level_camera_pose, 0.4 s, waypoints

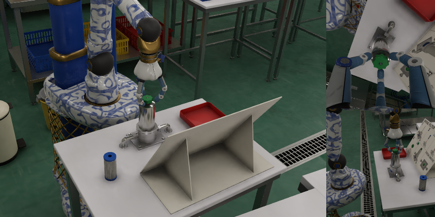R -24 710 1102, 0 100 0, 53 0 -85, 48, tips 0 -32 146, 27 16 146, -28 16 147. Camera 887, 2 56 83, 100 -4 0
R494678525500600500553500415048t500500500i500500500m500500500

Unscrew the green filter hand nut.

R494677525500600501461500408048t500501500
